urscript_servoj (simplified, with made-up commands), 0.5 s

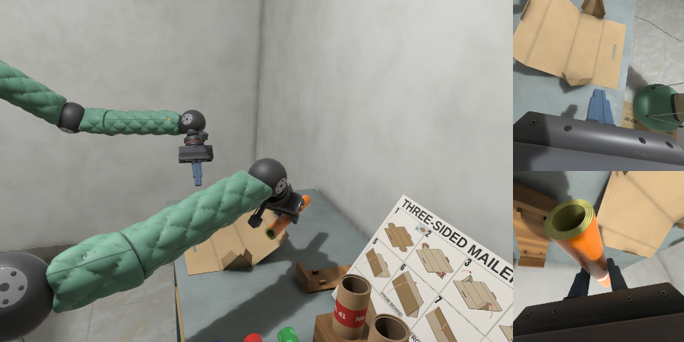R joints 40 37 -36 81 -123 59 -15, 970 -349 140, 53 36 -76, -57 82 -1, 31. L joints 45 26 -52 86 -101 77 -56, 815 -23 128, -8 -57 -82, -99 14 0, 0. Torso joints 817. Base. Camera 517 -1076 602, 40 84 -37, 91 -42 5
right: servoj([0.6955, 0.6520, -0.6309, 1.4201, -2.1420, 1.0383, -0.2631])
right: rq_move(183)
left: servoj([0.7872, 0.4451, -0.9085, 1.4993, -1.7703, 1.3403, -0.9836])
left: rq_move(255)
set_torso([0.817])
set_base([0.000, 0.000, 0.0000])

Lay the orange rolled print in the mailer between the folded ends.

right: servoj([0.6809, 0.6611, -0.6580, 1.4840, -1.9170, 1.1349, -0.5984])
right: rq_move(188)
set_base([0.000, 0.000, 0.0001])
